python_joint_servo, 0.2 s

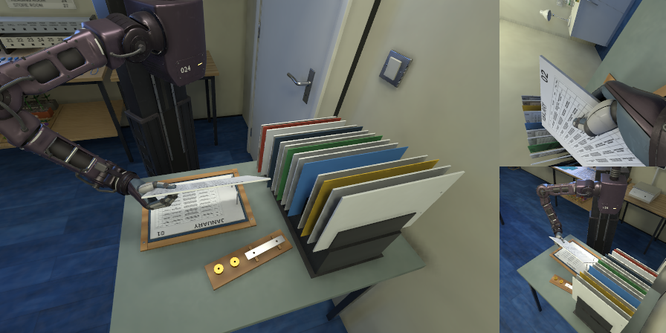R joints -10 88 -62 114 84 60 104, 342 -309 194, 66 71 26, 70 -45 -55, 0, tips 13 32 104, 18 46 105, 3 44 105, -11 41 102, -24 42 92. Torso joints 739. Base. Camera 703 -518 660, -39 61 -70, 81 59 6
arm.servo_j([-0.166, 1.533, -1.089, 1.995, 1.463, 1.047, 1.808])
arm.gripper.move(0.000)
arm.move_thumb(0.013, 0.032, 0.104)
arm.move_index(0.018, 0.046, 0.105)
arm.move_middle(0.003, 0.044, 0.105)
arm.move_ring(-0.011, 0.041, 0.102)
arm.move_little(-0.024, 0.042, 0.092)
torso.move(0.739)
base.move(0.000, 0.000, 0.000)

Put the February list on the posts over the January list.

arm.servo_j([-0.211, 1.562, -1.130, 2.051, 1.482, 1.032, 1.891])
arm.move_thumb(0.014, 0.043, 0.100)
arm.move_index(0.017, 0.039, 0.103)
arm.move_middle(0.004, 0.041, 0.104)
arm.move_ring(-0.010, 0.039, 0.101)
arm.move_little(-0.023, 0.042, 0.092)
base.move(0.000, 0.000, 0.001)
